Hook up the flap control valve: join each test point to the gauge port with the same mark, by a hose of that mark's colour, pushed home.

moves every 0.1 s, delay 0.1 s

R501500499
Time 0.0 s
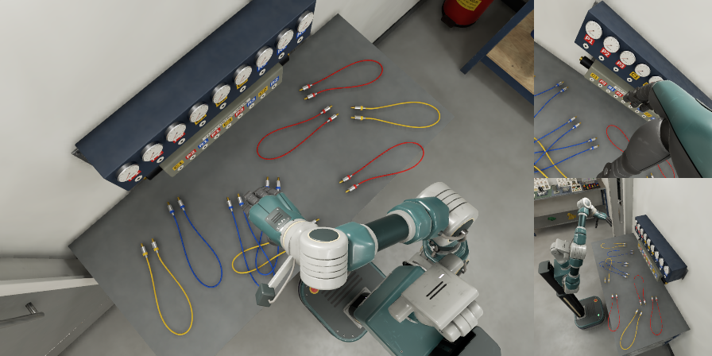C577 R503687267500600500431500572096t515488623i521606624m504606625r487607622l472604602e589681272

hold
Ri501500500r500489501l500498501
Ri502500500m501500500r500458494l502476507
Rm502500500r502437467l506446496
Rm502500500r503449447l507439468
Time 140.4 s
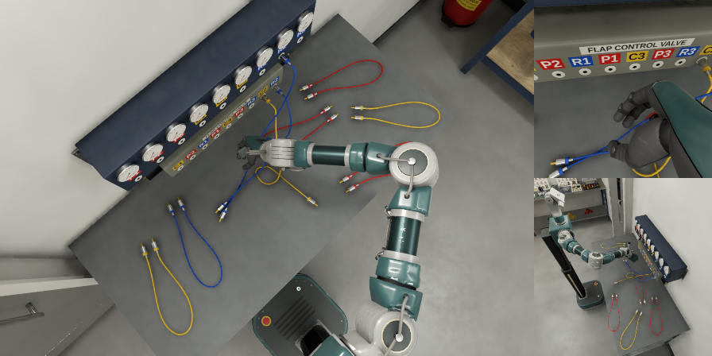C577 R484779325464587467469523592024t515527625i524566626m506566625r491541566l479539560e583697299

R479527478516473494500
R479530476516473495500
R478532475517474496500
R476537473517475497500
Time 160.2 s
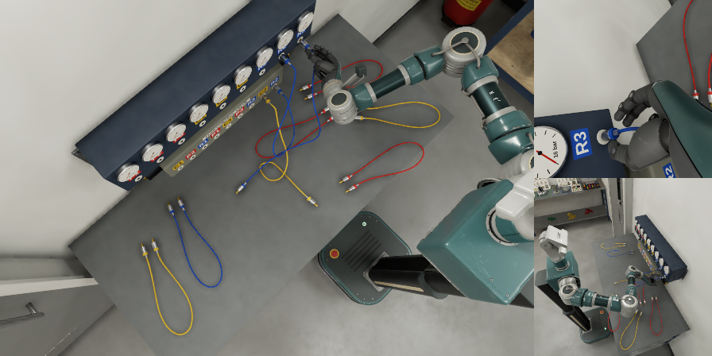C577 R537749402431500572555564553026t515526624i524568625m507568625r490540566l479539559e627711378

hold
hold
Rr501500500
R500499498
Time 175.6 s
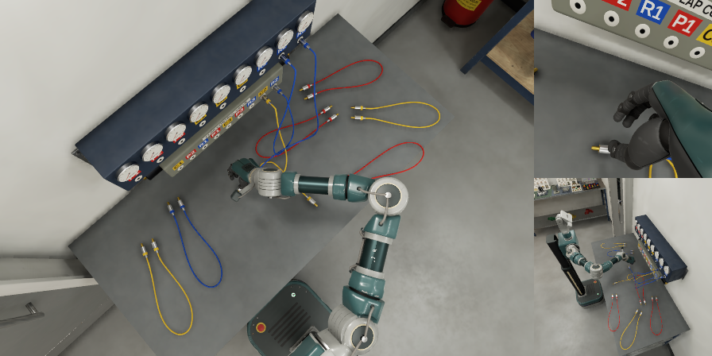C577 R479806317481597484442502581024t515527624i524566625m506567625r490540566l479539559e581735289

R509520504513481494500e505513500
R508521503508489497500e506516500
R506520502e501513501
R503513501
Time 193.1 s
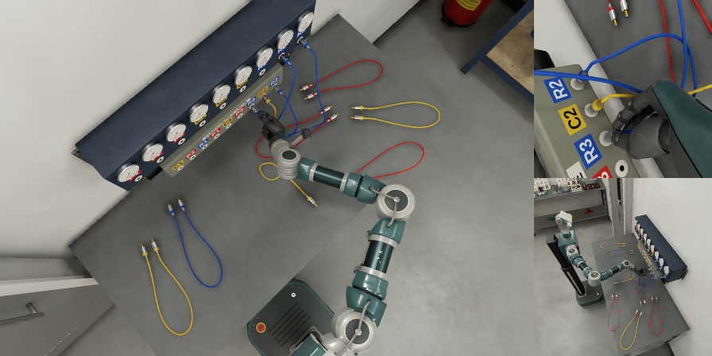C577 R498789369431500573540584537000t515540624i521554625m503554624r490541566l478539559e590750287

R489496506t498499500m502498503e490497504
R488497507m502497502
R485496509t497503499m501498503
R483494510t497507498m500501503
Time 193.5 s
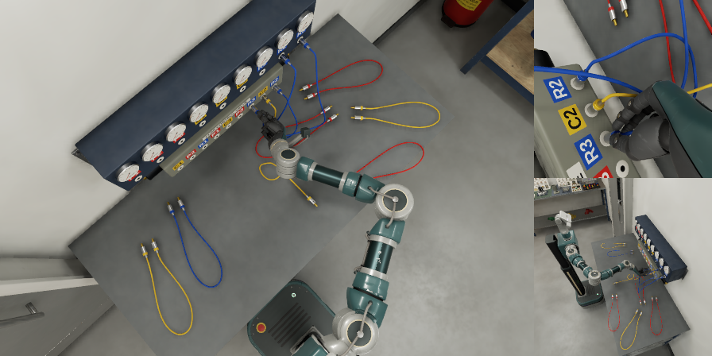C577 R498789369431501573541584537002t516536625i521554625m505551623r490541566l478539559e588749288

R482494511t496511497m499503504
hold
R484496510t496507498m498510506
R489496504t496507498m497512507
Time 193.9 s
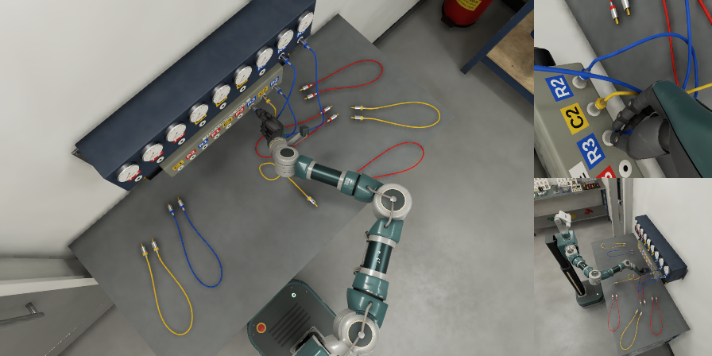C577 R497789370432501573541584537000t516538625i521554625m504551622r490541566l478539559e586749288

R495497500t495508498m497512507
R499499498m498511506
R501501496m500510506
R500502496t495505497m501508506
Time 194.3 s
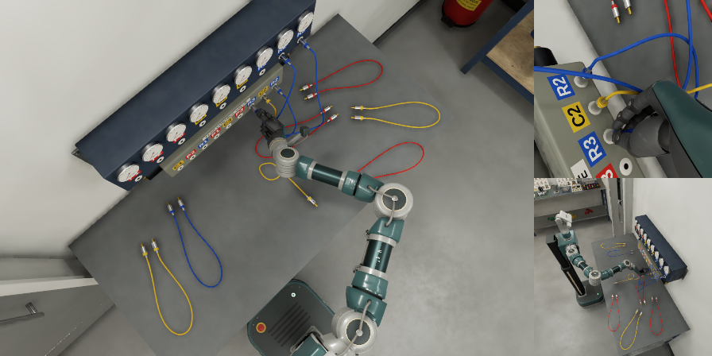C577 R497788370431500572540584538000t514541625i521554625m503554623r490541566l478539559e588749288

hold
hold
R499501498
Rt498500500m499500502
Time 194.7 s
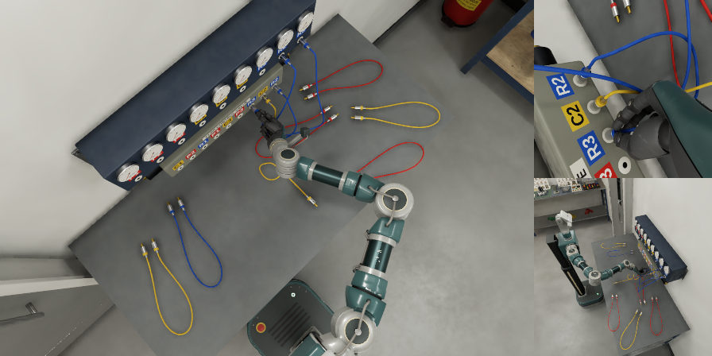C577 R497788369431499572539584538000t512540624i521554625m504554624r490541566l478539559e589750288

Rt504494501i503505500m502505501r500499500
Rt505487501i503511500m501513501
Rt505485500i502512500m502518501
Rt501491500i501508500m503519502r500500499
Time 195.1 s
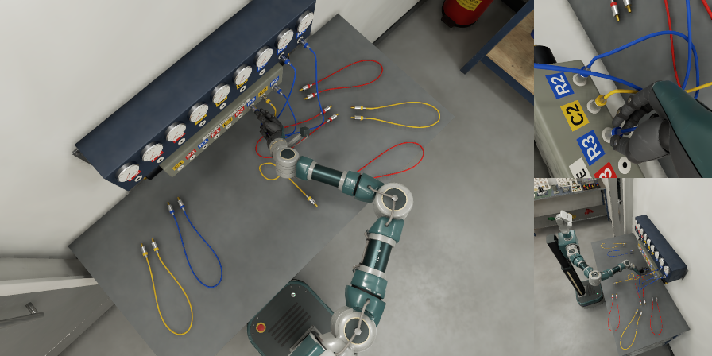C577 R497788369431499572539584538012t516532625i523561625m505556622r490540567l478539559e589750287

Rt499498500i500503500m503518503
Rm503517504
R507503499m502516505
R511502497m501517505
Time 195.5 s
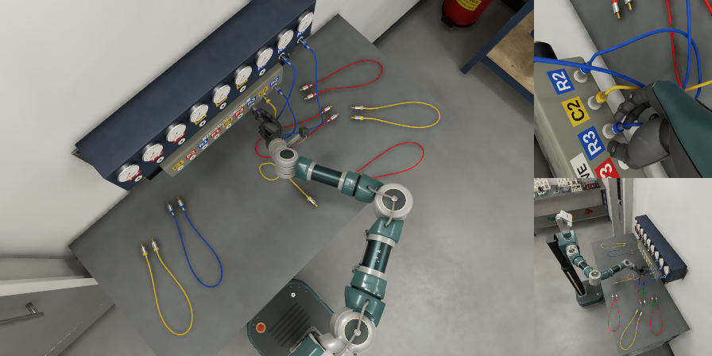C577 R496787369430499571538584539023t515527625i524566625m507563622r490540566l478539559e588749287

R518498492m501517505
R530491484m501517505
R533480476m500505502
R527472471m499492499
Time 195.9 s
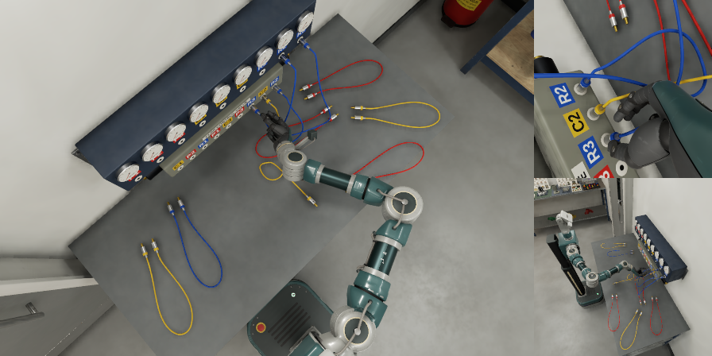C577 R505785365431500572540584538031t515527625i524566625m508579627r490540566l478539559e595749285

R519471471m499488498
R512473475m499490498
R508479481
R503488490
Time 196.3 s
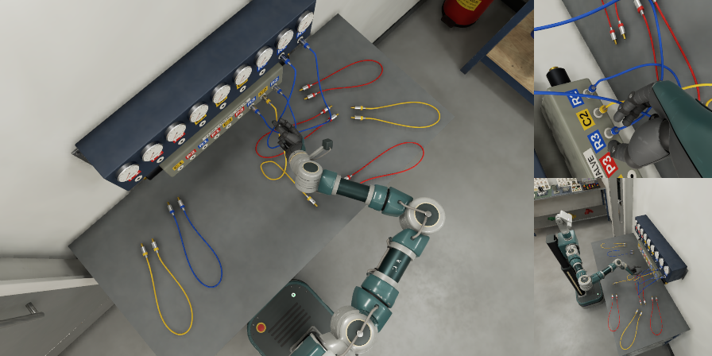C577 R512775355431500573540584538025t515527625i524566625m507568626r490540566l478539559e606748278

R501496496
hold
hold
hold
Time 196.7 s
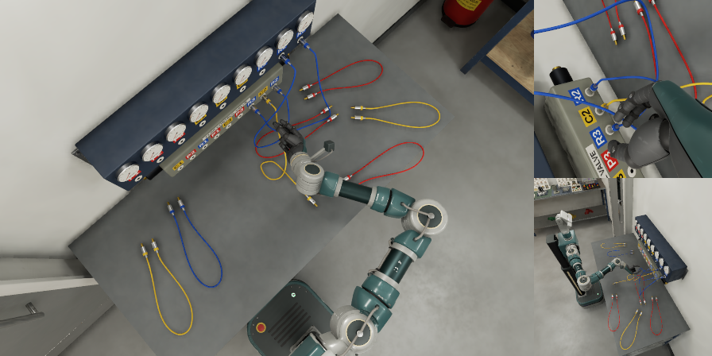C577 R512773354431500572540584538025t515527625i524566625m507567626r490540566l478539559e608747277

hold
hold
B499497500
B496492500
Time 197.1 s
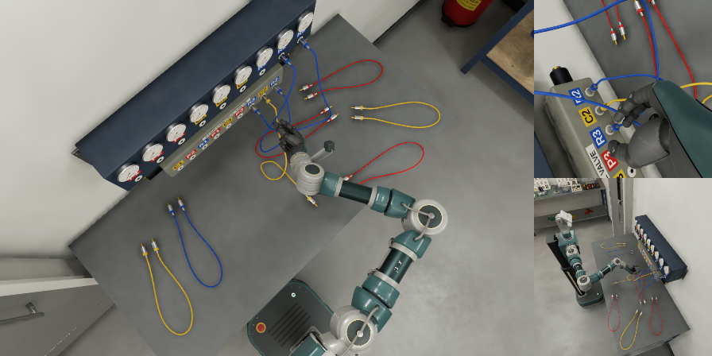C577 R512773354431500572540584538025t515527625i524566625m507567626r490540566l478539559e608747277

B493484500
R502499499 B490477500
B487471500
B485465500
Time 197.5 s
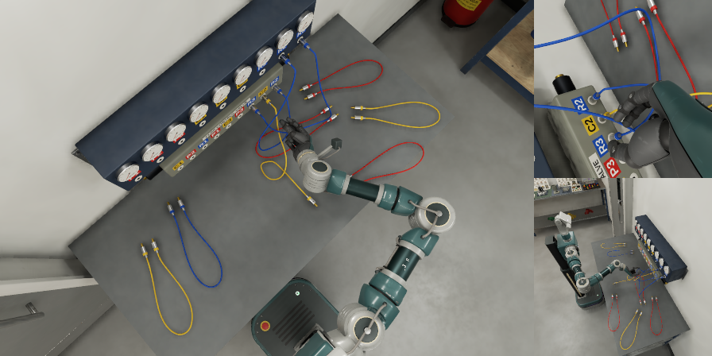C577 R519773356431500573540584538025t515527625i524566625m507567626r490540566l478539559e613747279

B483460500
B481456499
B479454499
B478451500
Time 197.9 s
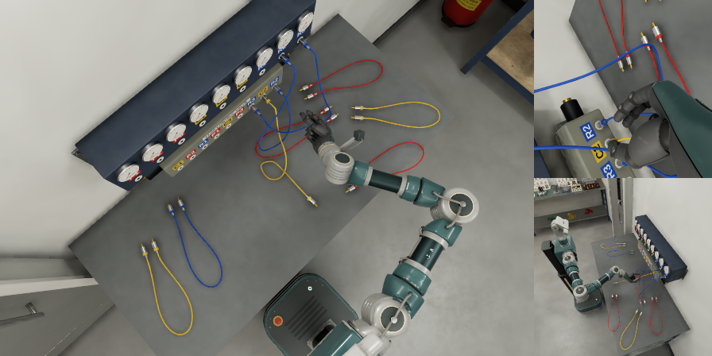C577 R536773363431500573540584538025t515527625i524566625m507567626r490540566l478539559e629747284

B478449500
B478448500
B478448500
B478450500
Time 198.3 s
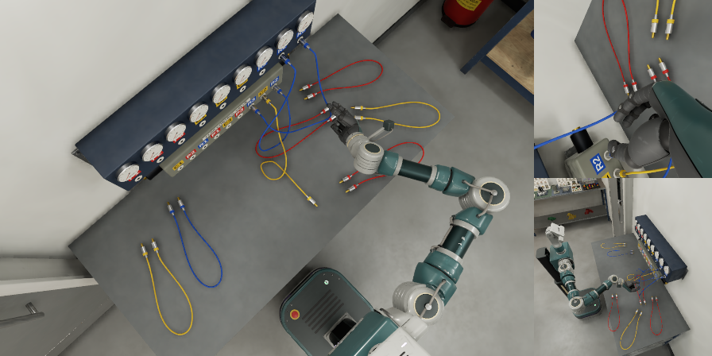C577 R557773370431500573540584538025t515527625i524566625m507567626r490540566l478539559e649747292

B479452500
B480455499
B482459500
B484464500
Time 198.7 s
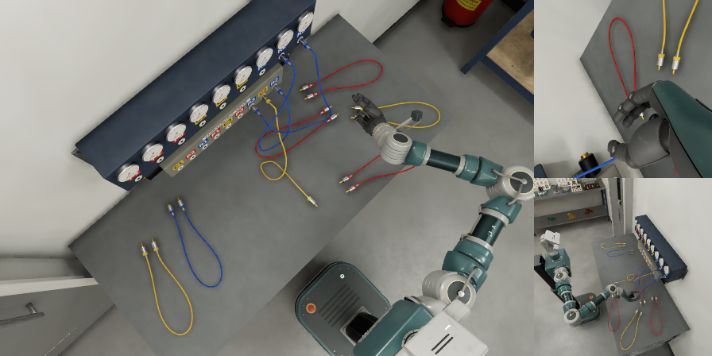C577 R576773377431500573540584538025t515527625i524566625m507567626r490540566l478539559e669747299

B486469500
B489475500
B492481500
B495488500
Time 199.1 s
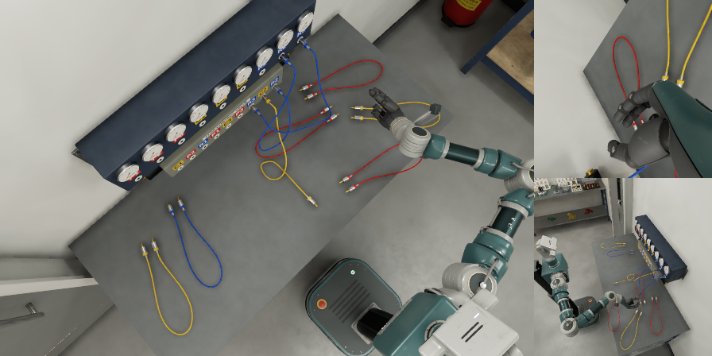C577 R590773382431500573540584538025t515527625i524566625m507567626r490540566l478539559e684747305

hold
hold
hold
hold
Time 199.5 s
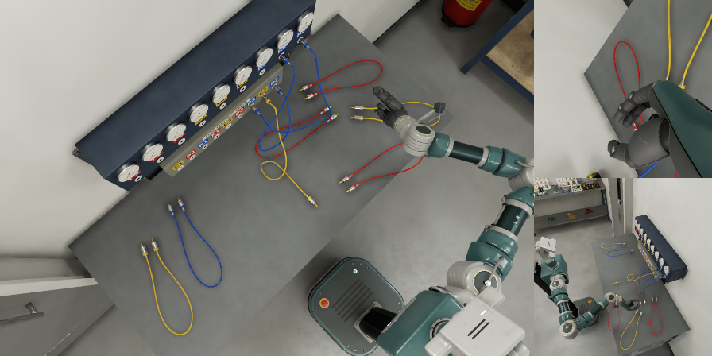C577 R590773382431500573540584538025t515527625i524566625m507567626r490540566l478539559e686747305

hold
hold
hold
hold
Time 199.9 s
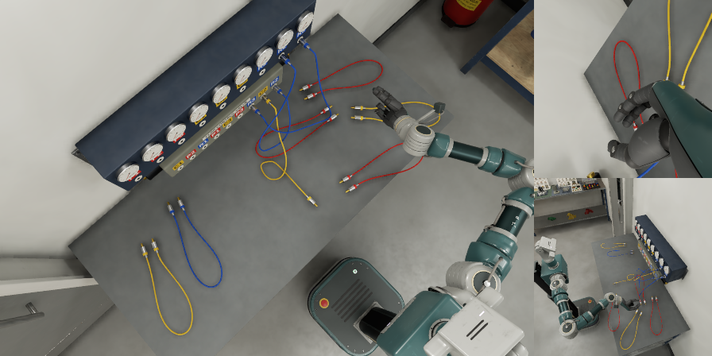C577 R591773382431500573540584538025t515527625i524566625m507567626r490540566l478539559e686747305

hold
R499503491499495496500
R498508483498489492500
R497512477498482487500
R496513475498478483500
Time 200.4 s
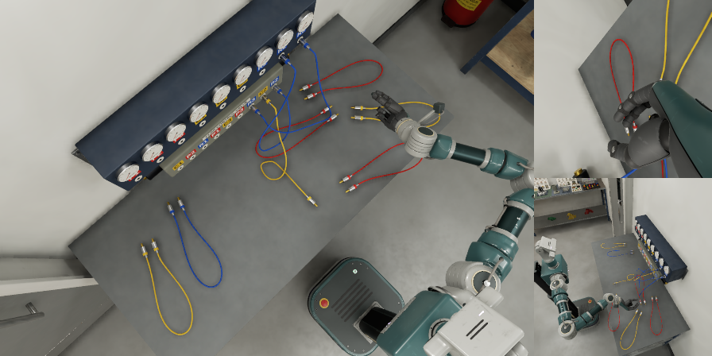C577 R590776377423509563543580541025t515527625i524566625m507567626r490540566l478539559e689747303

R496513476498476481500
R495511478498475481500
R495510480500475481500
R495510481501474481500
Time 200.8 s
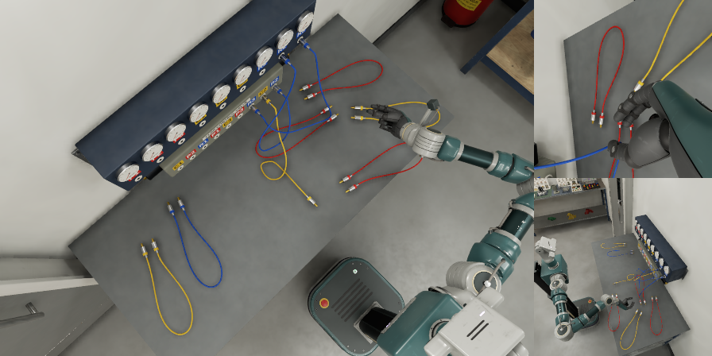C577 R588782369412529538546571553025t515527625i524566625m507567626r490540566l478539559e691748301

R495510482502475481500
R495509483503475481500
R495509483505475481500
R495509482506475481500
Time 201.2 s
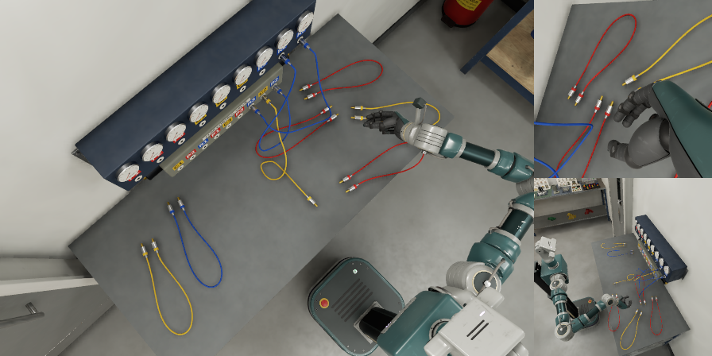C577 R586786361414551510542558570025t515527625i524566625m507567626r490540566l478539559e691747301

R494510482507475482500
R494509483508475482500
R494509483509475483500
R493509482509475483500
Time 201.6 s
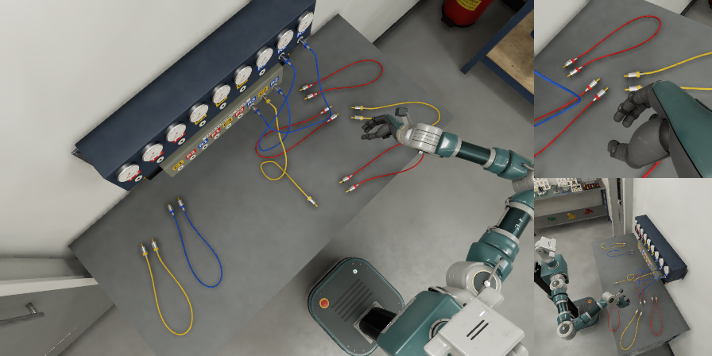C577 R585791354430571489527541587025t515527625i524566625m507567626r490540566l478539559e689747303

R493511481510475484500
R493511481511475484500
R494512480512476485500
R493512479513476486500
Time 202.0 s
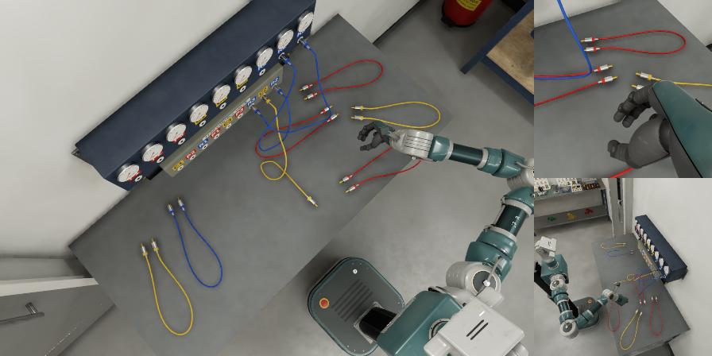C577 R583796347453586480502524597025t515527625i524566625m507567626r490540566l478539559e685747306

R493514478514475487500
R493515477514475488500
R493517475515476488500
R493520474515477489500
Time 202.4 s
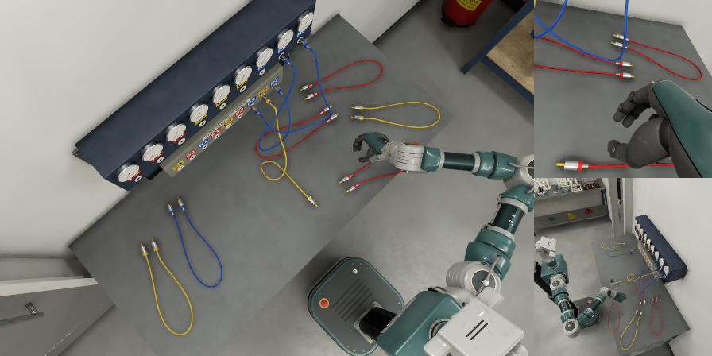C577 R581803339476596485471508596025t515527625i524566625m507567626r490540566l478539559e683748307

R493523473513480492500
R494525474510485495500e495500504
R496524480506492497500e494500504
R497520487502497499500e495502503
